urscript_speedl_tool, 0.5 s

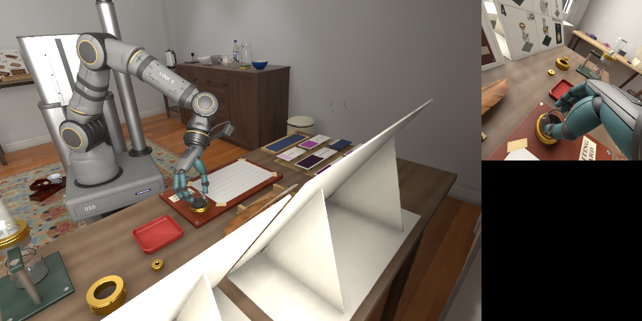R -121 346 518, 22 94 -25, -69 -3 -72, 32, tips 13 15 105, 18 60 106, 3 60 105. Base. Camera 1144, -2 45 89, 100 5 0

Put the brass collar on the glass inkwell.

speedl(in_tool([0.064, 0.234, -0.006, 0.19, -0.32, -0.67]), a=5)
rq_move(10)
set_thumb([0.000, -0.041, 0.000])
set_index([0.000, 0.045, 0.000])
set_middle([0.000, 0.045, 0.000])
set_base([0.000, 0.000, 0.000])
